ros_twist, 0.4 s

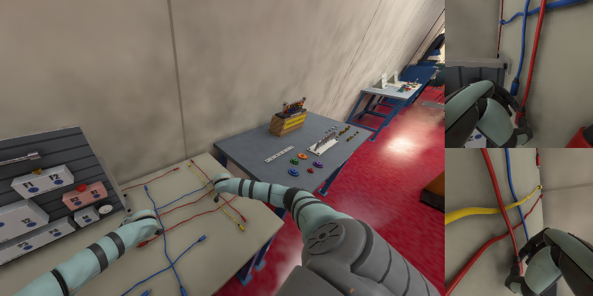R 531 -430 3, 0 -57 -82, 100 1 0, 3, tips 15 27 90, 15 48 91, 6 37 59. L 546 60 2, 2 58 -82, -100 3 0, 3, tips 15 -27 89, 15 -48 91, 5 -37 59. Base. Head -38 31. Camera 107 -57 636, 64 -52 -57, -61 -79 5

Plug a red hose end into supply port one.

right_twist: {linear: {x: -0.009, y: 0.066, z: 0.071}, angular: {x: 0.00, y: 0.04, z: 0.28}}
right_gripper: {position: 0.000}
right_thumb: {thumb_x: 0.002, thumb_y: 0.004, thumb_z: 0.000}
right_index: {index_x: 0.003, index_y: -0.005, index_z: -0.001}
right_middle: {middle_x: 0.000, middle_y: 0.000, middle_z: -0.008}
left_twist: {linear: {x: -0.009, y: 0.024, z: 0.070}, angular: {x: -0.01, y: 0.04, z: -0.28}}
left_gripper: {position: 0.000}
left_thumb: {thumb_x: -0.001, thumb_y: 0.006, thumb_z: 0.006}
left_index: {index_x: -0.002, index_y: -0.007, index_z: 0.004}
left_middle: {middle_x: 0.000, middle_y: 0.000, middle_z: -0.008}
cmd_vel: {linear: {x: 0.000, y: 0.000}, angular: {z: 0.000}}
head: {pan: 0.00, tilt: 0.00}
